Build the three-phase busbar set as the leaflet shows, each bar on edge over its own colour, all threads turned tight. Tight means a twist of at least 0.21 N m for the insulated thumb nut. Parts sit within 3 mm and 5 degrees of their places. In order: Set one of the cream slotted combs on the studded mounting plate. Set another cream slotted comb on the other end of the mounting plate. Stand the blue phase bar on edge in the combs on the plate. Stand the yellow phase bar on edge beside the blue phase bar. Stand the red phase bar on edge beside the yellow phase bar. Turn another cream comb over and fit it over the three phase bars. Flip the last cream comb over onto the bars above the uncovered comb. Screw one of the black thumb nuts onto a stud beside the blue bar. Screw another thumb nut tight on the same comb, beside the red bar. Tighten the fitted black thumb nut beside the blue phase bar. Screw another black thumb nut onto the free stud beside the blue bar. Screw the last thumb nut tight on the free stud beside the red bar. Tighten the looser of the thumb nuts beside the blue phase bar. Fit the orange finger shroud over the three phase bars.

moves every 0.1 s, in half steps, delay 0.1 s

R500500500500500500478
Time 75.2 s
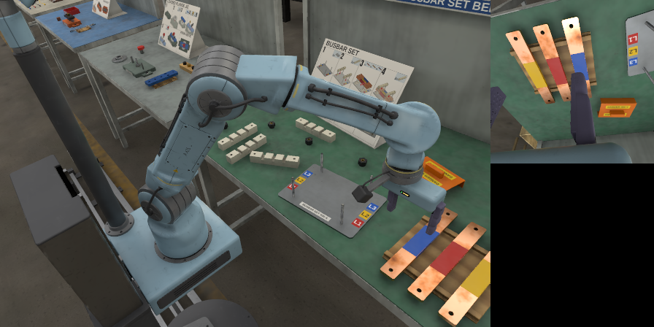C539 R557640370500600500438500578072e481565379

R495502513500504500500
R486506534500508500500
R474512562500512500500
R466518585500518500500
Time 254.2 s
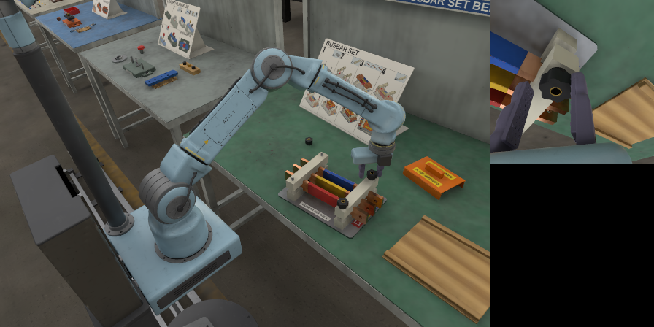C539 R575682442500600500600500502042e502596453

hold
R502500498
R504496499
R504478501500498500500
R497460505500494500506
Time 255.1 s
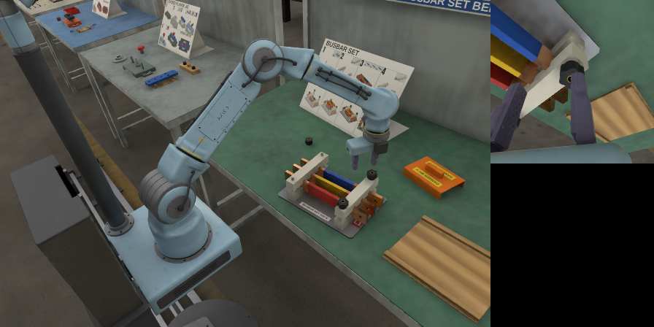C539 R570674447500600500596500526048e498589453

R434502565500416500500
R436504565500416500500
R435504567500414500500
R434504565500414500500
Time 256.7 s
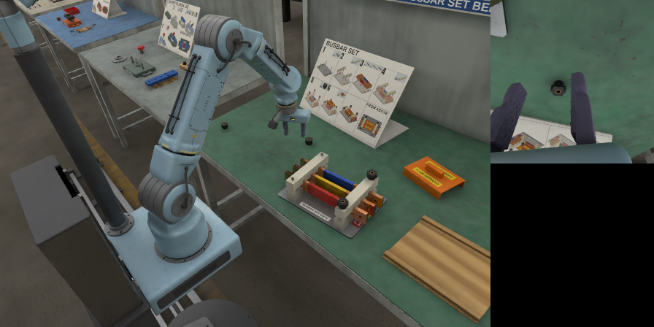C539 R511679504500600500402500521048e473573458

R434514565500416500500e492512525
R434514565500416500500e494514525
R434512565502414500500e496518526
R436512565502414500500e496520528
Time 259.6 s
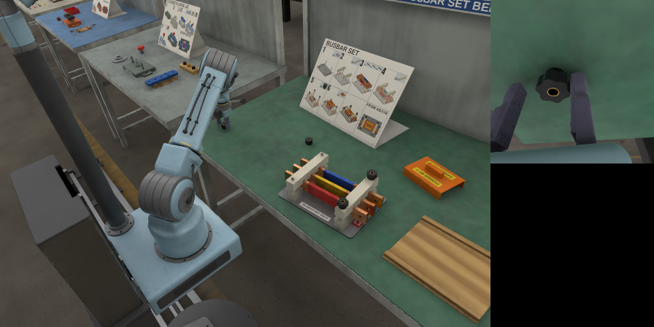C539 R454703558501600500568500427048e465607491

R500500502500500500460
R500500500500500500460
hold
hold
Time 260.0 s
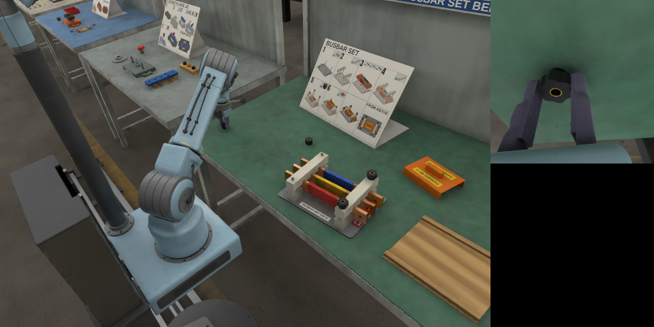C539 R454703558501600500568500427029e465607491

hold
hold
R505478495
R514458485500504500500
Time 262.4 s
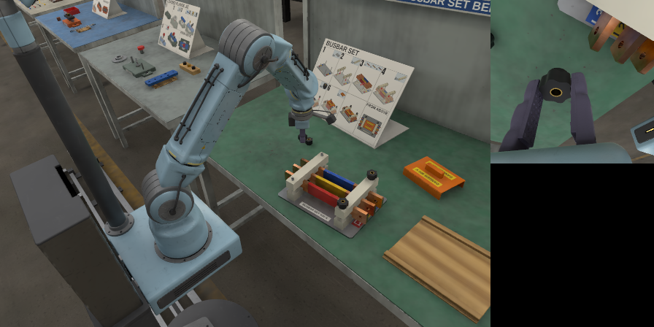C539 R527676482500600500485500401029e491572432

R548508449498516500500
R527518471500510500500
R513516489
R503506497
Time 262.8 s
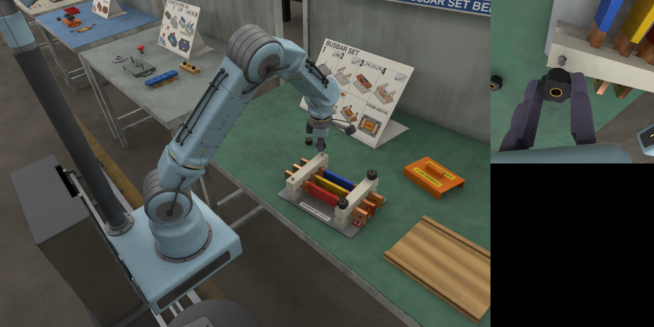C539 R539678471500600500471500404029e496574427

hold
hold
R498506500
R498514498
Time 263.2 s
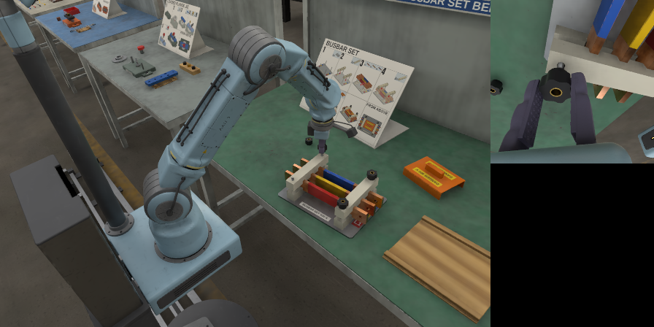C539 R539678471500600500471500404029e496574427

R498516498
R500514500500500502500
R500508502
R500504500
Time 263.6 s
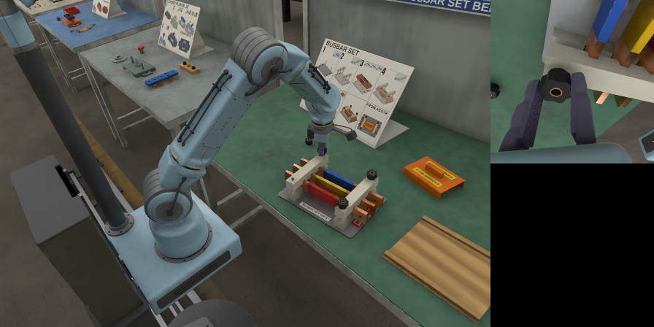C539 R538681471500600499472499404029e497575427

hold
hold
R496500501500530500500
R493498503500562498500
R490498506500586498500
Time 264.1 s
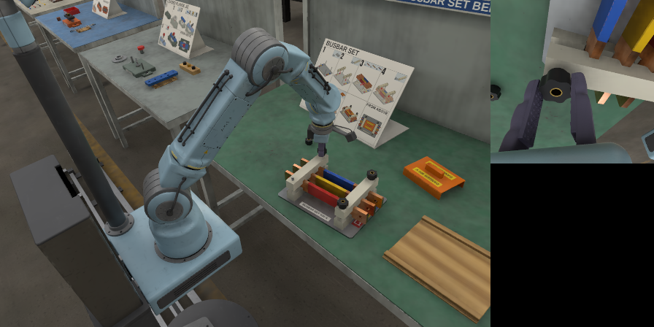C539 R538681471500600500457500410029e495575429

R490498508500600500500
R491498510500610500500
R493498511500612500500e471494547
R497498512500610500500e473498547
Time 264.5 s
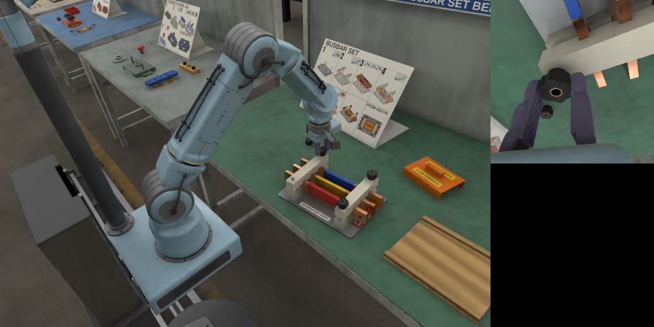C539 R536681473500600500407500464029e490573438

R499498512498608500500e478500542
R503498513498610500500e480504541
R506498512500610500500e480506541
R508498510500608500500
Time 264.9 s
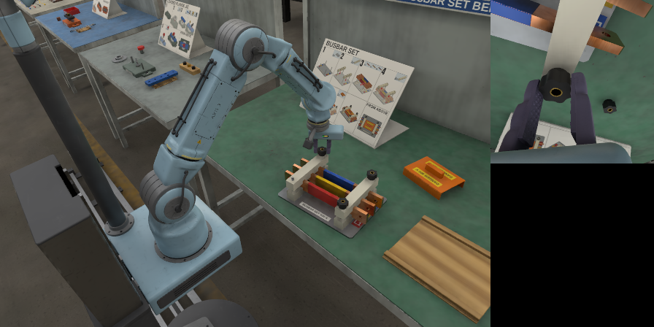C539 R536681476500600500410500544029e486574446

R508498508498610500500
R511498505500610500500
R512498503500610500500
R512498501498610500500
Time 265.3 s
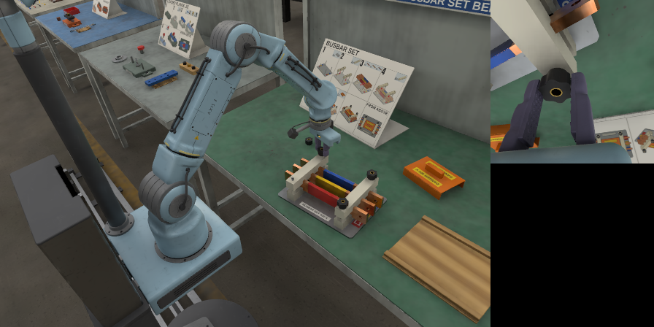C539 R538681478500600500471500596029e482577455

R513498499500610500500
R512498494500610500500
R512498492500608502500
R510498490500610502500
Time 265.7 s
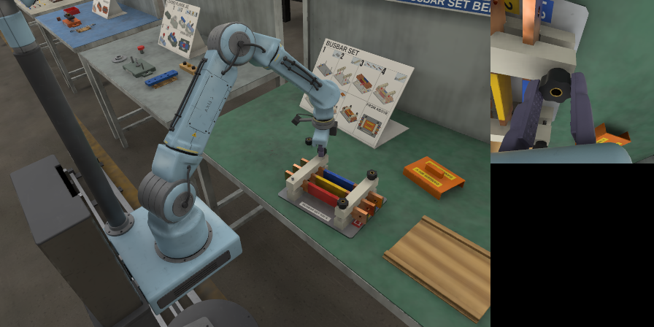C539 R541681477500600500550500586029e479580463

R507498487500610500500
R505498487498610500500
R503498486500610502500
R499498485500610500500
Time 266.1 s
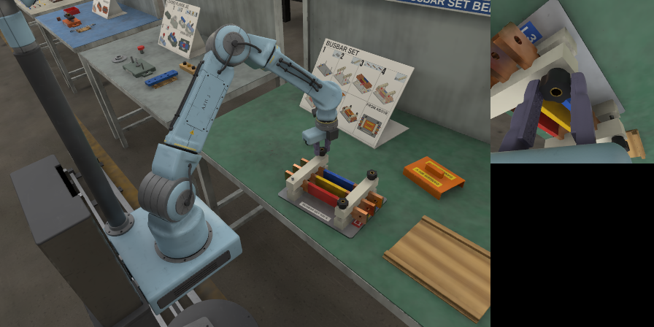C539 R543681475500600500595500531029e476584469

R497498485500608500500e478530542
R495498487500608502500
R492498488498608502500
R490498490500610500500
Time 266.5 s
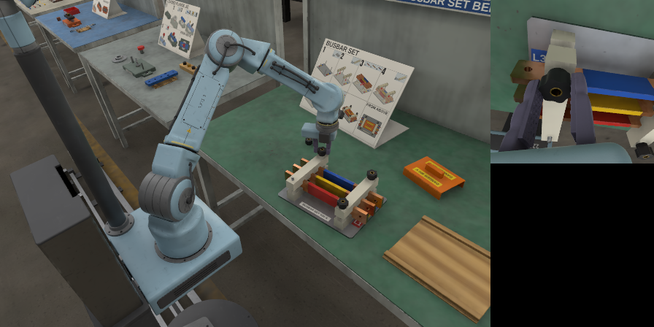C539 R543681473500600501588500452029e472590477

R488498491500610500500
R487498495500608500500
R486498497500606500500
R488498499500594500500
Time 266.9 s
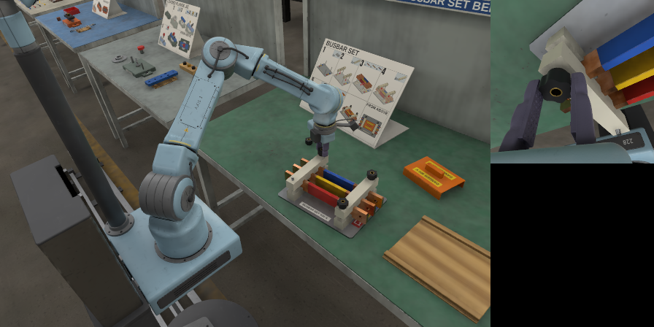C539 R540681471500600500514500401029e465601488

R490498500500574500500
R494498501500542500500
hold
hold
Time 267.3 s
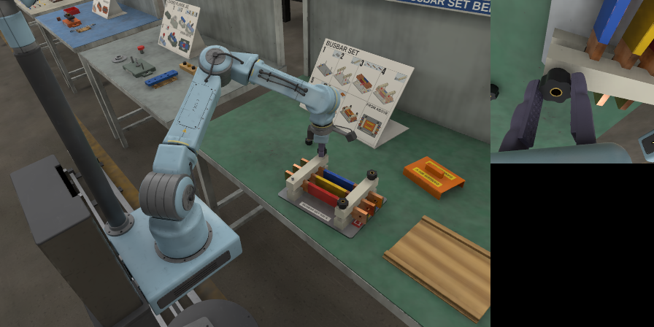C539 R538681471500600500470500405029e463606492

R500498498500500500511
hold
R498498498
hold
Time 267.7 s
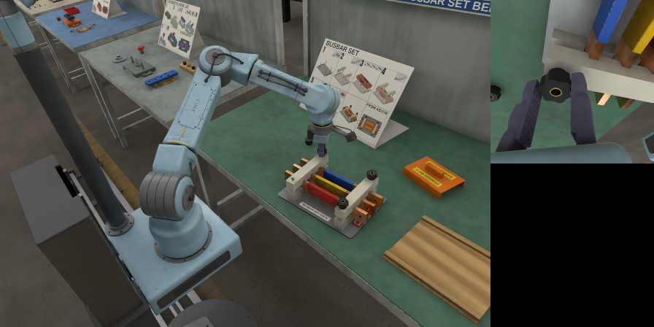C539 R538681471500600500469501405040e463606491

R500500500500494500500
R505500497500468502500
R510500494500438502500
R513500497500408500500
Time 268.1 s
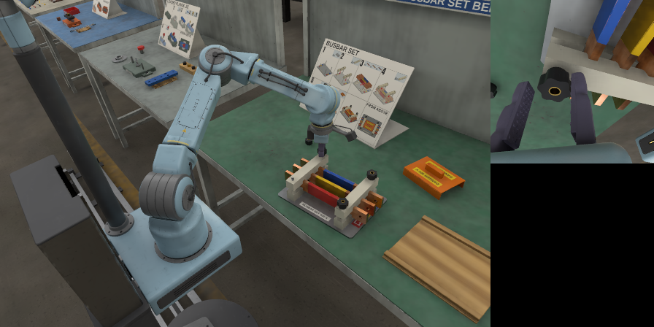C539 R539681471500600500479500402040e464604490

R516500502500392500500
R515498507500384500500
R514500509502384500500
R511498513502382500500
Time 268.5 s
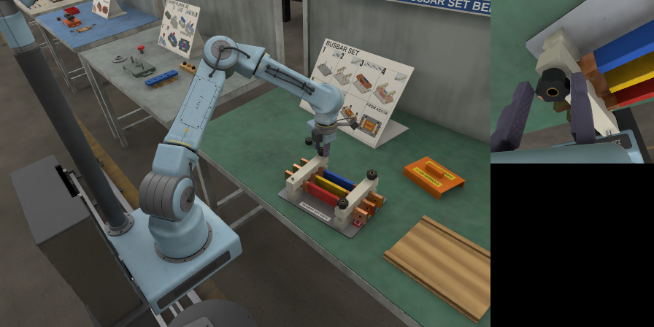C539 R542681471500600500562500421040e471593480

R511500515500384500500
R506500518500384500500
R502500517500384500500
R498498516500382500500
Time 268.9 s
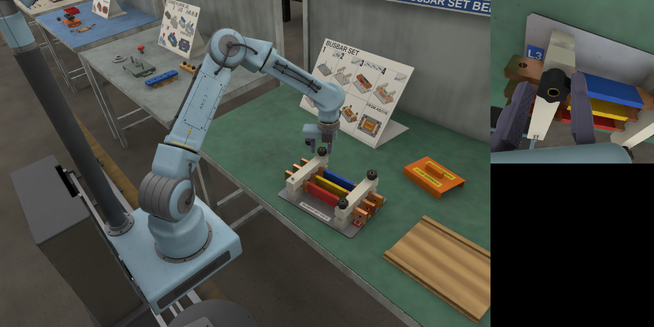C539 R544681474500600500600500497040e476586471

R494498517500382500500e513478468
R490500516500382500500
R489502514500384500500
R486500509500384500500
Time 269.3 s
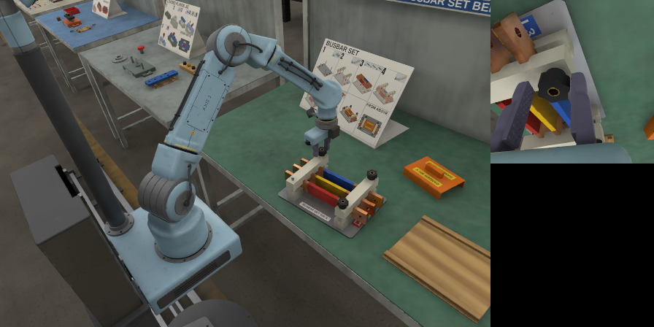C539 R542681477500600500574500567040e478582465

R484498507500382500500
R483500502500384500500
R482500498500382500500
R483500494500384500500
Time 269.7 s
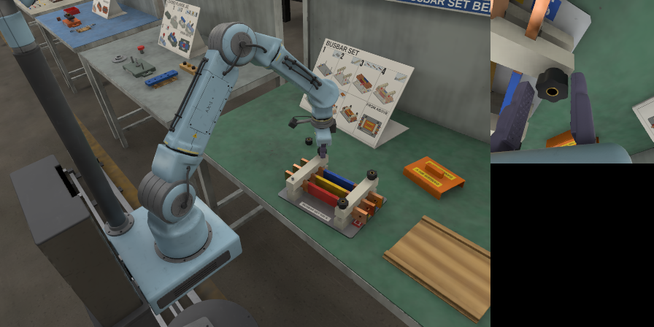C539 R539681478500600500485500599040e482577454

R483498492500384500500
R486500489500384500500
R489500485500384500500
R493500484500384500500
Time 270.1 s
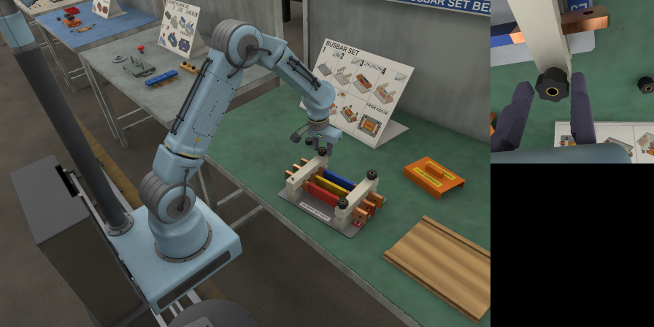C539 R536681477500600500420500560040e485574447

R498500483500382500500
R500500482500382500500
R504500482500384500500
R507500485500386500500e521504464
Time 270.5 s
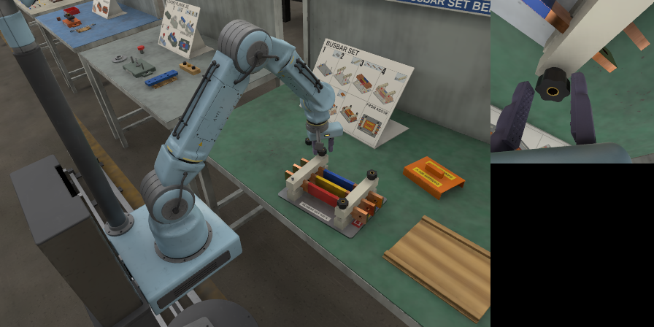C539 R535681473500600500403500476040e490573437

R511500486500388500500
R512500492500398500500
R513500497500420500460
R508502502500454500500
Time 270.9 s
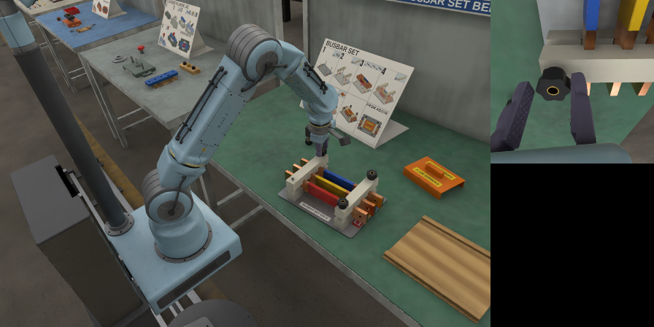C539 R538681470500600499458500409040e496575429

hold
hold
hold
hold
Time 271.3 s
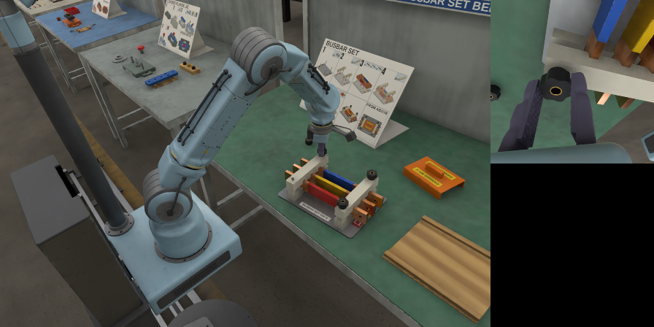C539 R538681471501600499470500405029e496575428

R500500500500506500500
R498500502500532500500
R493500505500562500500
R490500508500590500500
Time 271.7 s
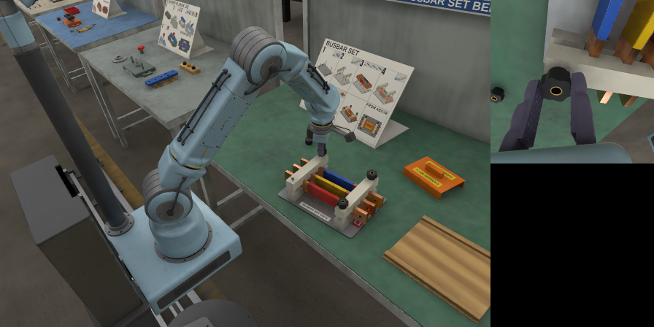C539 R538681471500600499455500411029e495575430

R491500510500610500500
R493500513500614500500
R495500513500618500500
R499500514500618500500
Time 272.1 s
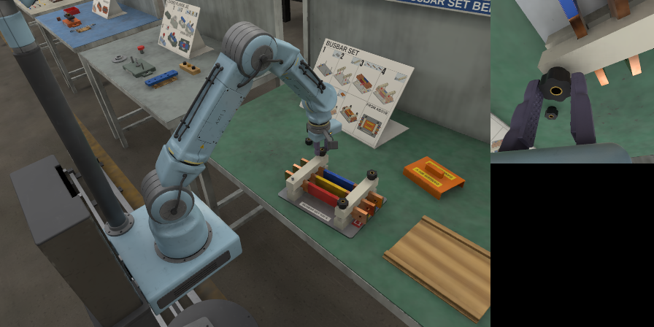C539 R536681473500600499404500471029e490573439

R501500515500618500500
R505500513500618500500
R508500512500616500500
R510500510500616500500
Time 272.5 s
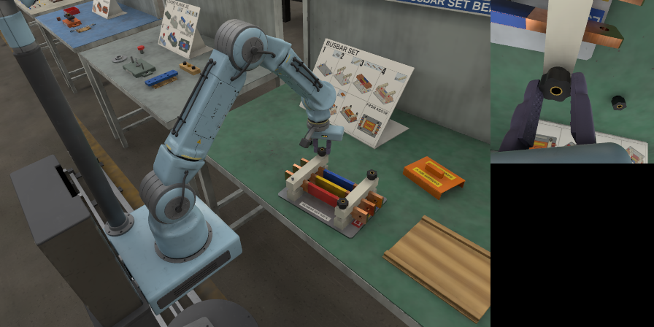C539 R537681476500600500417500556029e485575448

R510500509500616500500e479512548
R513502505500618500500
R514502501500616500500
R513502499500616500500
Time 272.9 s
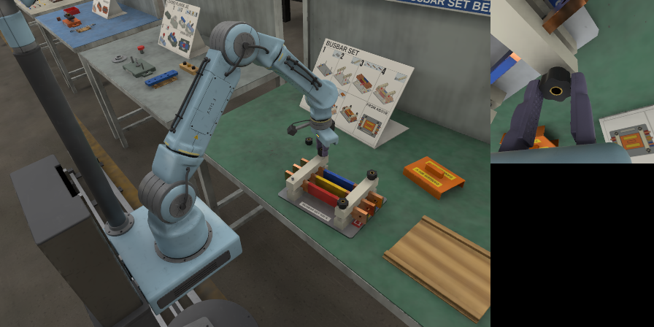C539 R539681478500600500479500598029e482577455

R513502497500616500500
R512502492500618500500
R510502490500618500500
R507502487500616500500
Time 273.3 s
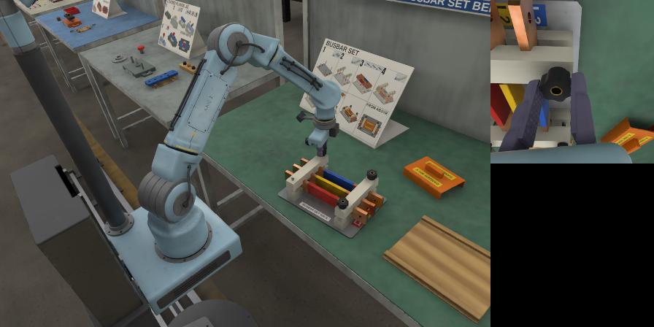C539 R542681477500600500570500572029e478582465

R505502487498618500500
R501502486498618500500
R499500487500616500500
R495502487500618500500
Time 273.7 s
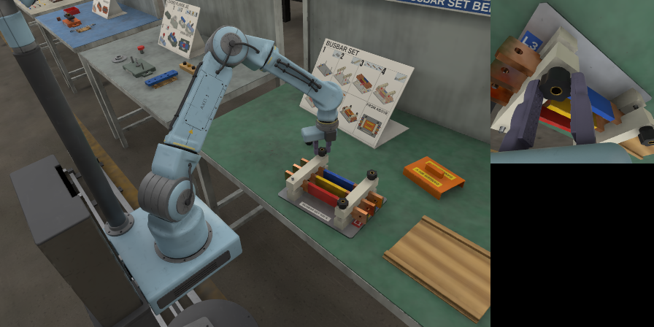C539 R543681474500600500600500491029e474588474

R492500488500616500500
R490500490500616500500
R488500491500616500500e475546548
R487500495500618500500
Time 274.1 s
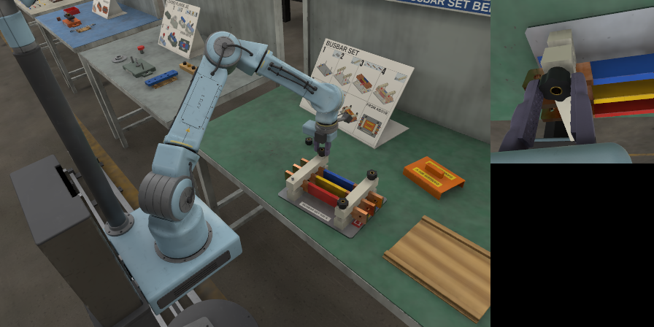C539 R541681471500600500558500418029e468596483

R486500497500616500500
R488500499500600500500
R489500502500580500500
R494500501500546500500
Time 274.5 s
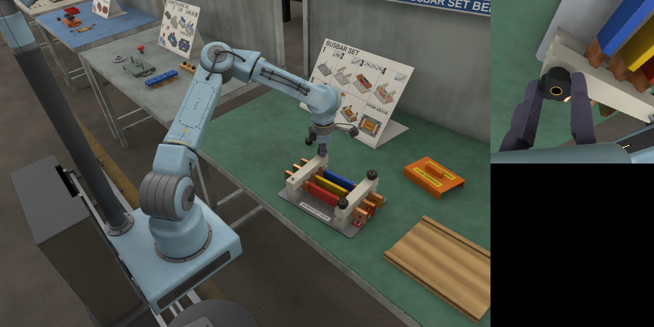C539 R539681471500600500489500401029e464603490

R498500502
hold
hold
R500500500500500500511
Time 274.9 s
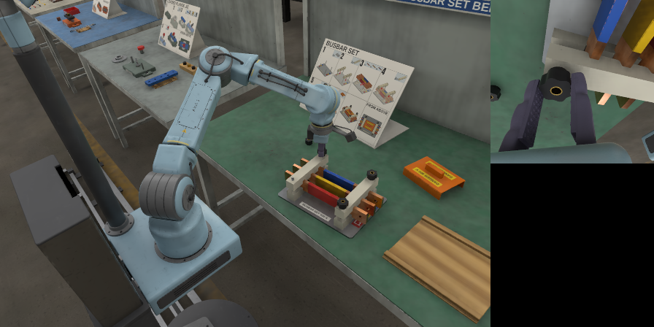C539 R538681471500600500469500405029e463606492

hold
hold
R500500500
R502500498500482500500
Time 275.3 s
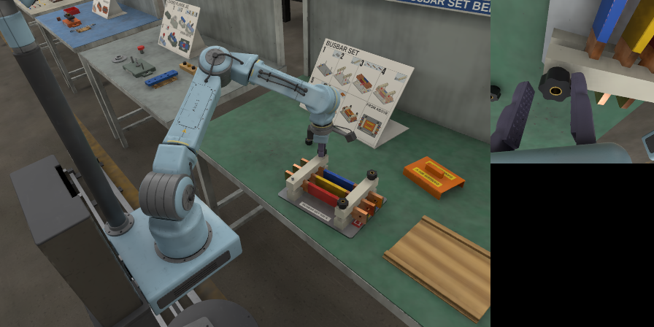C539 R538681471500600500469500405040e463606492

R505500495500452500500
R512500494500422500500
R515500497500398500500
R516500502500388500500
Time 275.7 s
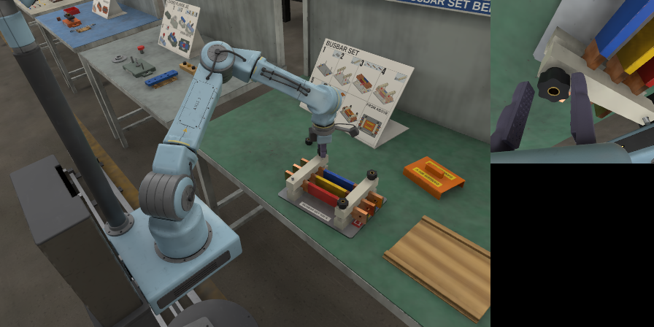C539 R540681470500600500523500403040e467599486

R515498507500386500500
R514498511500384500500
R513500515500380500500
R509500516500384502500
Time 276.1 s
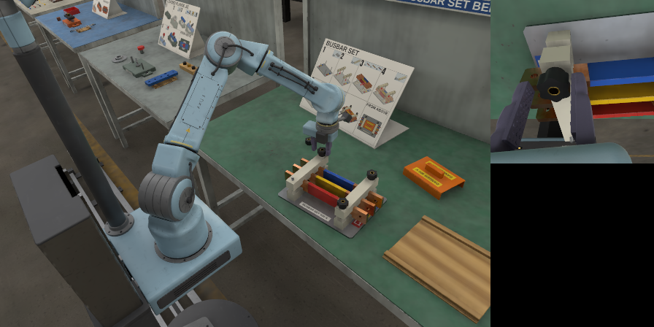C539 R543681472500600500589500454040e472590477

R504500517500382502500
R500500516502384500500
R496500518502384500500
R493498515500386500500
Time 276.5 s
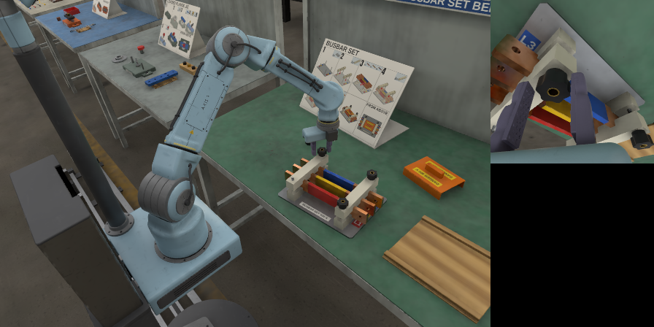C539 R544682476500600500595500530040e476585470

R489500514500384500500
R487500511500382500500
R486500509500384500500
R483500504500384500500
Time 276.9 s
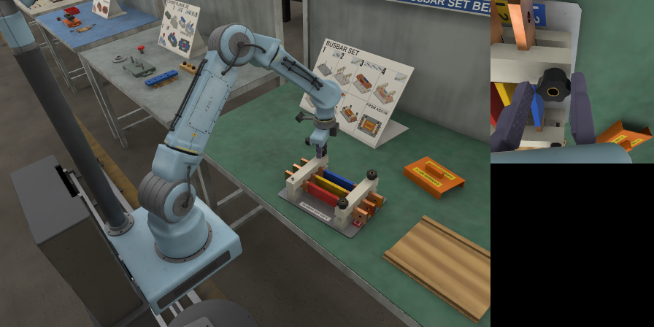C539 R541681478500600500538500592040e480580462

R482500500500384500500
R482500496500382500500
R483500494500382500500e510484463
R486500491500384500500
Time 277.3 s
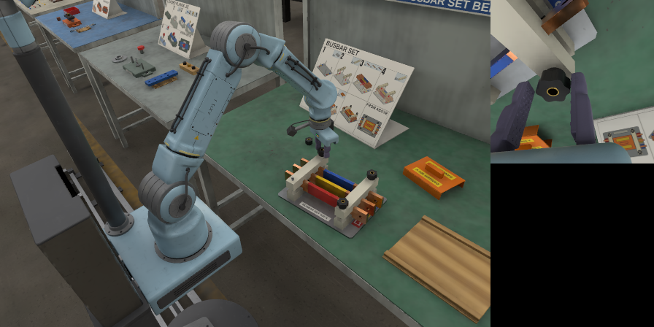C539 R537682478500600500444500583040e484575451

R489500487500384500500
R491500484500384500500
R493498484500384500500
R498500483500384500500
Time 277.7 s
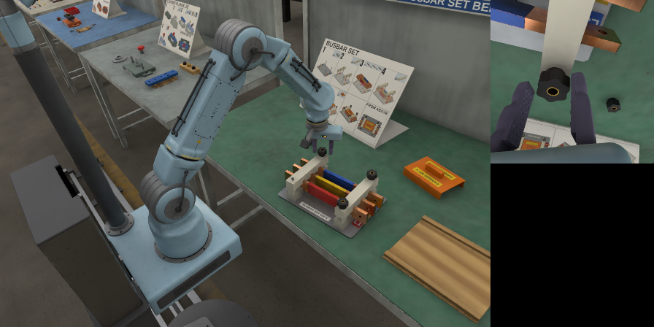C539 R535682475500600500401500510040e488573442

R502500482500382500500
R508500483500384500500
R510500484500382500500
R513500489500392500500
